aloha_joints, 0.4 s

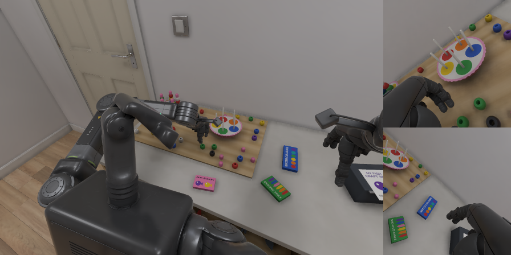R joints 63 138 -17 109 136 -71 1, 344 -439 1034, 0 0 -100, 100 0 0, 96, tips 15 -12 123, 23 106 124, 6 106 125, -10 40 66, -21 39 60. L joints 122 12 -85 103 66 -94 89, 537 -48 837, 0 0 -100, -100 0 0, 29, tips 15 -25 124, 24 -69 125, 7 -69 125, -10 -40 67, -21 -39 60. Torso joints 84. Base. Camera -40 -248 1403, 71 30 -64, 34 -94 -7
[2.130, 0.208, -1.490, 1.799, 1.154, -1.646, 1.556, 0.30, 0.015, -0.025, 0.124, 0.024, -0.069, 0.125, 0.007, -0.069, 0.125, -0.010, -0.040, 0.067, -0.021, -0.039, 0.060, 1.093, 2.415, -0.288, 1.908, 2.367, -1.237, 0.020, 1.00, 0.015, -0.012, 0.123, 0.023, 0.106, 0.124, 0.006, 0.106, 0.125, -0.010, 0.040, 0.066, -0.021, 0.039, 0.060, 0.084, 0.000, 0.000, 0.000]

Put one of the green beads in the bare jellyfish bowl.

[2.087, 0.217, -1.520, 1.817, 1.107, -1.624, 1.575, 0.31, 0.015, -0.025, 0.124, 0.024, -0.069, 0.125, 0.007, -0.069, 0.125, -0.011, -0.040, 0.066, -0.020, -0.039, 0.060, 1.093, 2.415, -0.289, 1.908, 2.366, -1.237, 0.020, 1.00, 0.015, -0.012, 0.123, 0.023, 0.106, 0.124, 0.006, 0.106, 0.125, -0.010, 0.040, 0.066, -0.021, 0.039, 0.060, 0.084, 0.000, 0.000, 0.000]
